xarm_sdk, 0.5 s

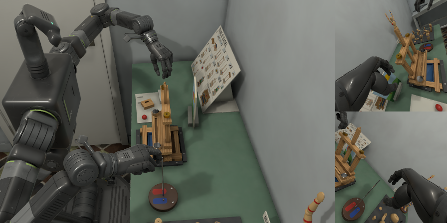R 371 -313 311, 38 18 -91, 82 38 42, 46, tips 15 16 124, 24 77 125, 6 77 125, -10 40 66, -21 39 59. L 432 173 283, 10 -22 -97, -62 75 -23, 30, tips 15 -25 124, 24 -69 125, 6 -69 125, -10 -40 66, -21 -39 59. Base. Camera 409 -800 1021, 3 71 -71, 100 -5 0
right.set_servo_cartesian([370.9, -312.9, 310.9, 154.9, 0.2, 115.0])
right.set_gripper_position(408)
right.move_thumb(14.6, 16.2, 124.4)
right.move_index(23.8, 77.2, 125.3)
right.move_middle(6.5, 77.4, 125.3)
right.move_ring(-9.6, 40.5, 66.1)
right.move_little(-21.4, 39.3, 59.4)
left.set_servo_cartesian([432.3, 172.5, 282.8, -166.6, -3.7, -141.0])
left.set_gripper_position(263)
left.move_thumb(15.1, -24.7, 124.4)
left.move_index(23.7, -69.4, 125.0)
left.move_middle(6.4, -69.3, 125.3)
left.move_ring(-9.7, -40.4, 66.0)
left.move_little(-21.2, -39.2, 59.2)
base.move(0.0, 0.0, 0.0)

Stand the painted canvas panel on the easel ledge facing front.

right.set_servo_cartesian([371.0, -313.1, 310.9, 155.0, 0.2, 115.0])
right.set_gripper_position(405)
right.move_index(23.8, 77.4, 125.3)
right.move_middle(6.4, 77.4, 125.3)
right.move_little(-21.2, 39.4, 59.4)
left.set_servo_cartesian([490.6, 190.3, 275.3, -170.5, -12.3, -120.6])
left.move_thumb(15.2, -24.5, 124.4)
left.move_index(23.7, -69.6, 125.0)
left.move_middle(6.4, -69.5, 125.3)
left.move_ring(-9.7, -40.4, 66.1)
left.move_little(-21.4, -39.3, 59.3)
base.move(0.1, 0.1, 0.0)
